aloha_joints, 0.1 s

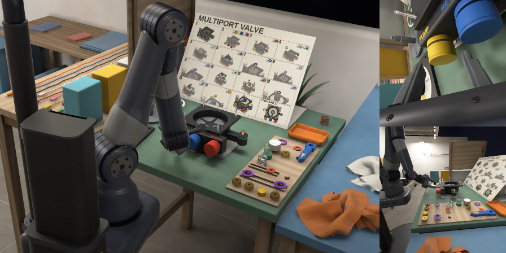R joints 36 30 137 115 55 -112, 404 -49 73, 81 33 -48, -14 -69 -71, 54. Torso joints 479. Base. Camera -908 -520 870, 84 27 -48, 32 -95 4
[0.631, 0.522, 2.389, 2.001, 0.955, -1.963, 0.49, 0.479, 0.000, 0.000, 0.000]

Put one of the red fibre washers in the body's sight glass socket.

[0.632, 0.501, 2.388, 1.986, 0.944, -1.947, 0.49, 0.479, 0.000, 0.000, 0.000]
